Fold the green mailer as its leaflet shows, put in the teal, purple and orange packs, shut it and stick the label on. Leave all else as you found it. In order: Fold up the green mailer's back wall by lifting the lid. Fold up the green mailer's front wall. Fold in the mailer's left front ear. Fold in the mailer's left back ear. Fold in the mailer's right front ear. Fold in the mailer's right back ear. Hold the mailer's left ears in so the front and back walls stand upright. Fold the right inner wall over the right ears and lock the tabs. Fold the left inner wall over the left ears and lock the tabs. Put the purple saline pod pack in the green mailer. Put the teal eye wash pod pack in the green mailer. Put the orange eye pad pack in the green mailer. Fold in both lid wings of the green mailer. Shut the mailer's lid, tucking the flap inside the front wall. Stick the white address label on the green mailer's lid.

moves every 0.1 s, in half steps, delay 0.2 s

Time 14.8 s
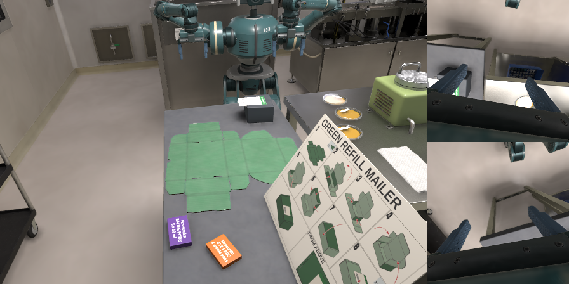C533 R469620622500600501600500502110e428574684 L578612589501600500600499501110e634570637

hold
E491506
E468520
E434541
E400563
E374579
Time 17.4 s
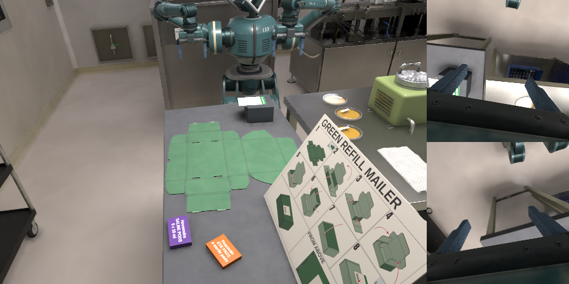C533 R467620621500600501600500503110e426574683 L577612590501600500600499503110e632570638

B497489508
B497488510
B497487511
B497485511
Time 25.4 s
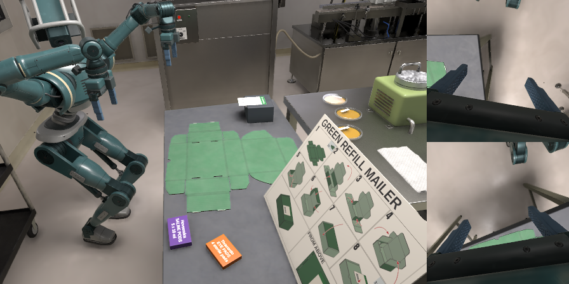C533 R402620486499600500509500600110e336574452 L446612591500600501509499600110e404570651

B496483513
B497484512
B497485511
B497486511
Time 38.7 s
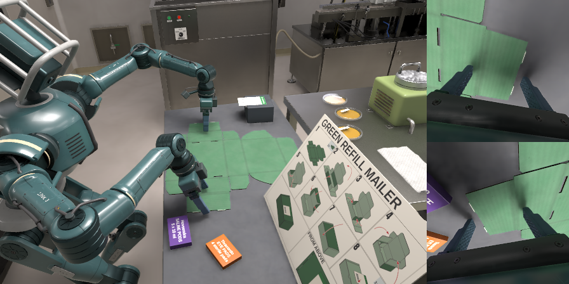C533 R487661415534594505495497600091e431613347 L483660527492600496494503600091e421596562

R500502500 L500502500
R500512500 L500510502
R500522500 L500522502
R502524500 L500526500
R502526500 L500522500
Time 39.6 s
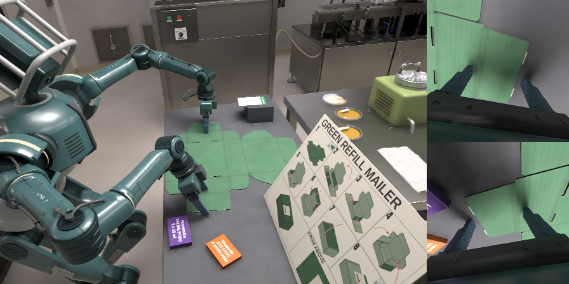C533 R486663415535593504495498600091e431614347 L483663527493600497494502600091e421597562

hold
R502528500501500504500
hold
R500528502499500504500 L500522500501500504500
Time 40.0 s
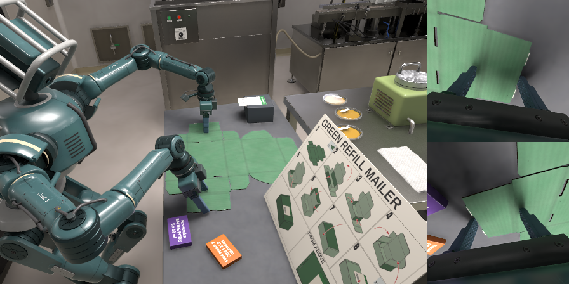C533 R486663416535593505495497600080e432614348 L483663526493600497494503600079e422597561

R500522502486500503500 L500518500513500504500
R500516502474500503500 L500512498525500506500
R503514504464500503500 L500508498534500506500
R503512504462500501500 L499508496538500505500e528476450
R503510506459500499500 L499508496540500505500
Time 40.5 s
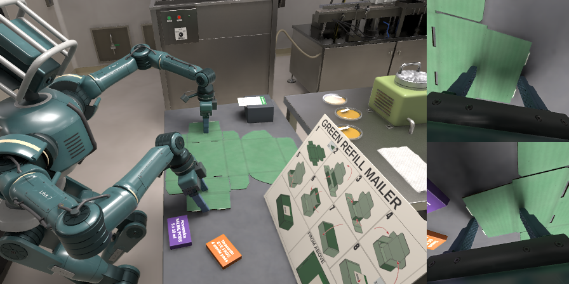C533 R486662416536593497495505600079e434613350 L483662526493600505494495600078e423596559

R503510506460500501495 L499508494538500505496
R503512508462502501500 L499510492538500505500
R503512508461502499500e529476568 L499510492538500505500
R503514508461502499500e523462569 L498510490538500505500
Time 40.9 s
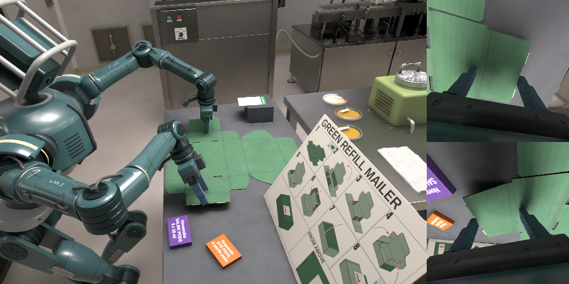C533 R486660417536589474495530595078e441609361 L483659525491595530494470595077e428591550

R504514509462502501490e520460574 L500512490538500505494
R504516509464502501500e518472576 L500514488538498505500
R499520508465500500500e513476573 L496518489534498506500
R483522505478500500500e505476548 L478522492521498504500
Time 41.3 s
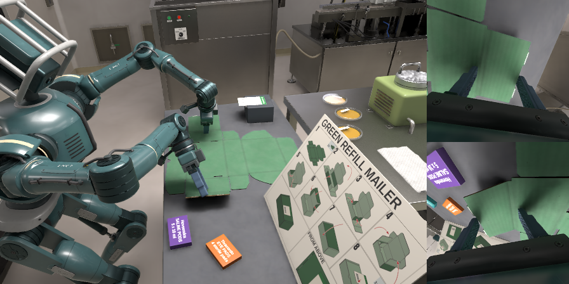C533 R486657419538577449496557582071e446599378 L483656523490582556495443582073e434589535

R464524501e496472521 L458524495
R448526495499502506490e493474507 L444526496
R446526494502502510517e492476499 L443528500497500507516
R468516490516502509500e488484468 L467512508485500507500
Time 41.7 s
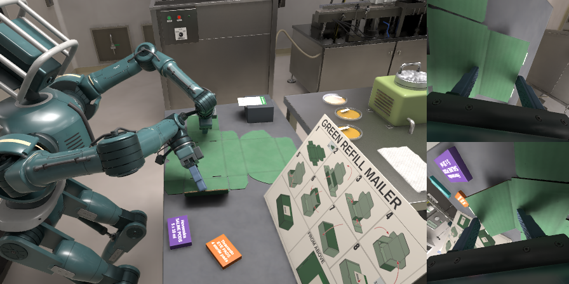C533 R484656420541568439498567574069e446593384 L481654522490574567494433574071e434587532

R491496481528500509500e480488433 L487498519471500507500
R498482488536498508500 L496486511462502505500
R497474507540498505530 L504474499464502501492
R491478542536498496500 L536474487470504489500
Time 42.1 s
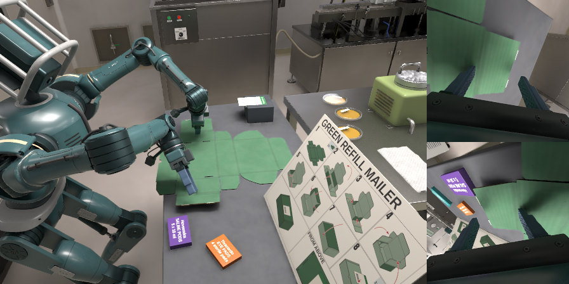C533 R478656418538575446496559581080e442588377 L474654524489581558494441581086e430585541

R484492578530496484500 L571486475476506478500e498500502
R479502599527494479500 L588494470479506471500e508506490
R480504601527494479500 L590494467478506469500e510510490
R481508599527494481500 L590494467478506469500e512512490
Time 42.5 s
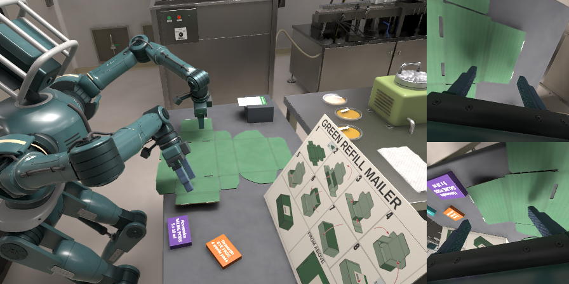C533 R475652428544585470496535594110e441588373 L484650521500593536493464593078e427585546

R485514598527494481500 L590496467478506469500e512516490
R488518600529494479500 L590504469480506469500e513522492
R490524599529494479500 L591512473480506469500e513528494
R491534593525496481500 L591518477478506467500e515532495
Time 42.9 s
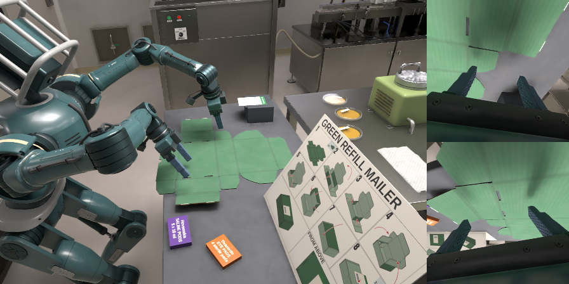C533 R472653447556582486496519598110e444589382 L500649515519595523490478597078e429587545

R492546581518496487500 L589524478478506469500
R495550552511496492500 L586538480481506473500
R499548518 L578550484486506476500
R500538500 L549536491491504485500
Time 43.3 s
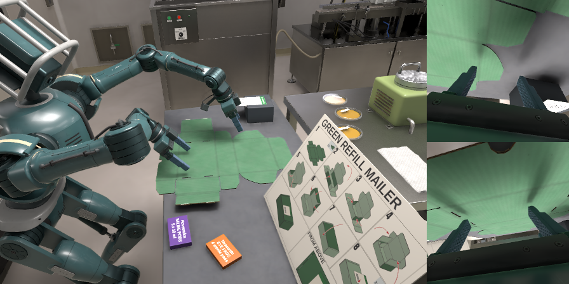C533 R470660467567574502495502600110e447595396 L519652510540591507492495600078e433594543

L522520498
hold
hold
hold
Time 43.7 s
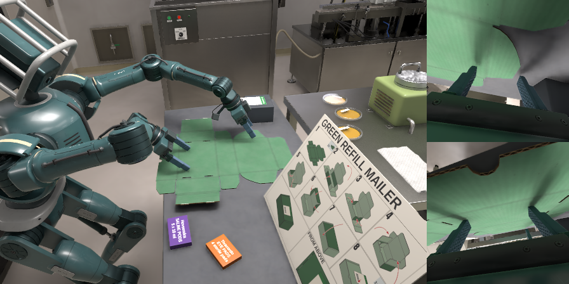C533 R470661469571571504495500600110e448596398 L530658508550587500494503600078e436601540

L502504502
L505510505
L510522512
L513532514
L507530507
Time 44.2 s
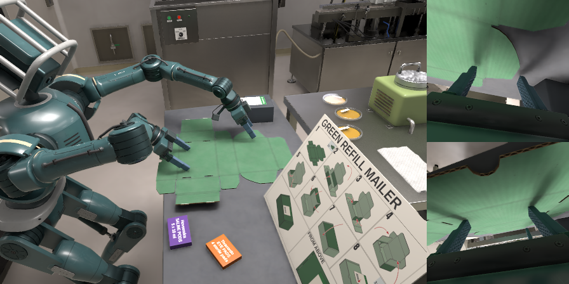C533 R470661470571570504494500600110e448597399 L530660509550587500494503600078e436603540

L506522497500500500500
L505524493
L504524491498500502485
hold
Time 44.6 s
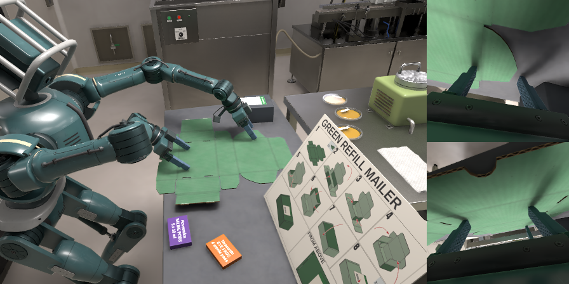C533 R470661470571570504494500600110e448597399 L531662510551586501494503600078e436604540

hold
hold
hold
L504524499
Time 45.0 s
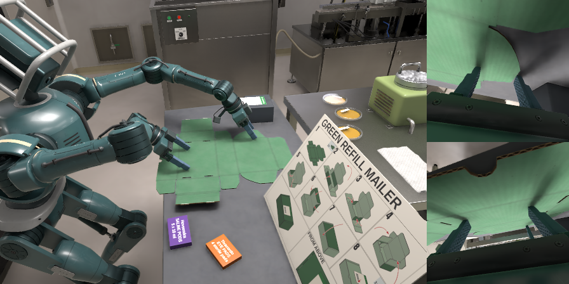C533 R470661470571570504494500600110e448597399 L531662509551586500494503600064e436604539

L504522499509500503500
L504518497521500504500e508490468
L504514497531500504500e514486453
L503512495536500506500
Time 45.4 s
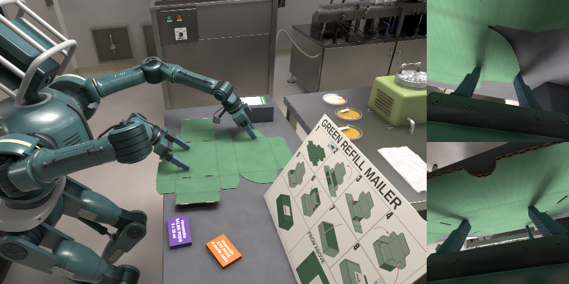C533 R470661470571570504494500600110e448597399 L531661509551586504494500600064e437604539

L503512495538500505500
L505512493538500505500
L505514493538500505496
L504514491537502503500
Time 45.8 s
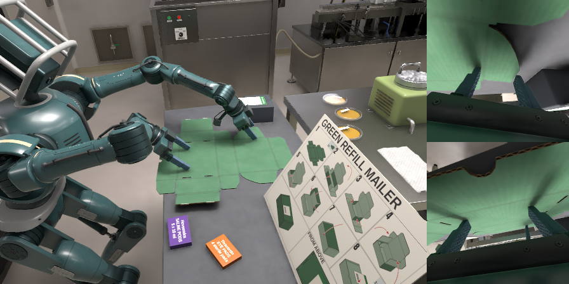C533 R470661470571570504494500600110e448597399 L531659508549583527494473596063e439600527

L504514491537502503500
L506516489538500505500
L506516489538500505494e509538437
L506518487537502503500e506542446
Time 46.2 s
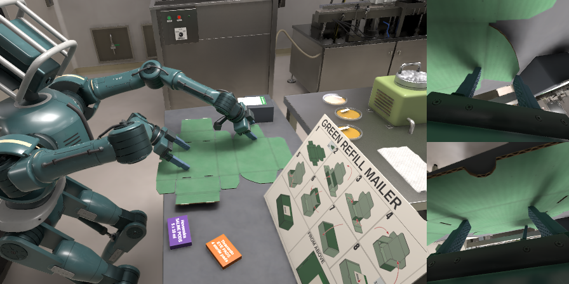C533 R470661470571570504494500600110e448597399 L531657507548575545494452587061e441601518

L506524489527502503500e504538457
L504526491513502504500e504526475
L504520499494502503514
L504508509476502502500
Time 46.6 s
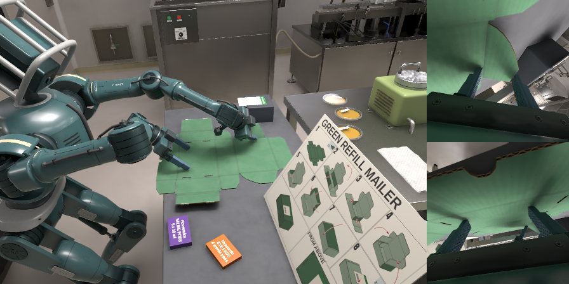C533 R470661470571570504494500600110e448597399 L531655505547563561494433574058e442606508

L503500518458502502500
L504502520443502500490
L503502526435500498475
L501506528430500496500e474498613
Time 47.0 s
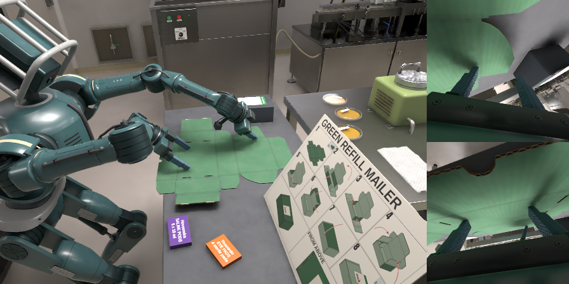C533 R470661470571570504494500600110e448597399 L531655508547575546495450586072e441603516

L500512524430500496476
L501514518434500496500
L502518512440500497500
L505518503447500498500
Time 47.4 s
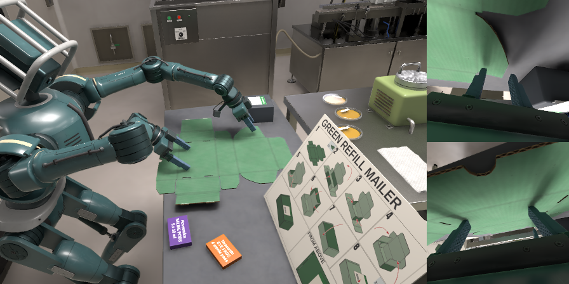C533 R470661470571570504494500600110e448597399 L531656514550586500494503600036e435605543

L504514499461500499500
hold
L504506499496500501500
hold
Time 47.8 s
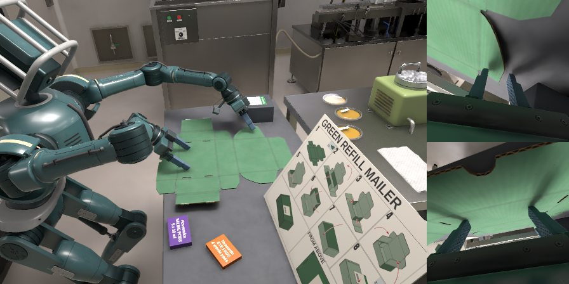C533 R470661470571570504494500600110e448597399 L531658514552582477495530595037e432611550

hold
L498508488501502504500
L496510476497502507500
L498498476489502506500
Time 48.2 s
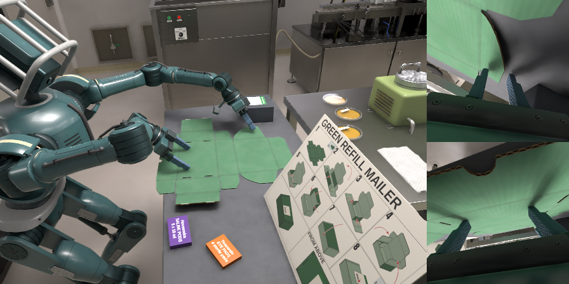C533 R470661470571570504494500600110e448597399 L531659514552582476494531595037e432612551

L503486481480502504486
L508486478473504507500
L511496472472506511467
L510504478479506510500
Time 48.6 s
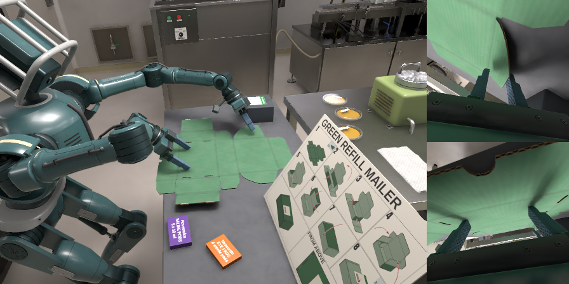C533 R470661470571570504494500600110e448597399 L530657510548581468495540592028e432613550

L506504489
hold
hold
hold
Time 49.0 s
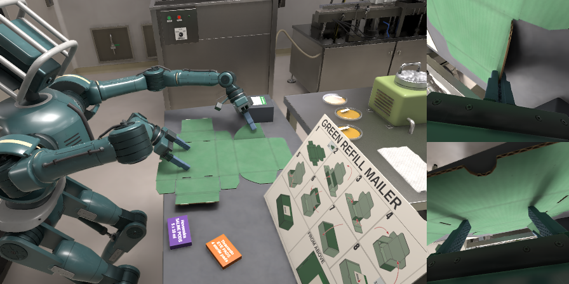C533 R470661470571570504494500600110e448597399 L531656506543579456495550586003e435615545

L502506502
L498492502502506498500e495488507
L492474501501512496500
L478450500501522494500
L465436500501532494500
L452428503502540489500
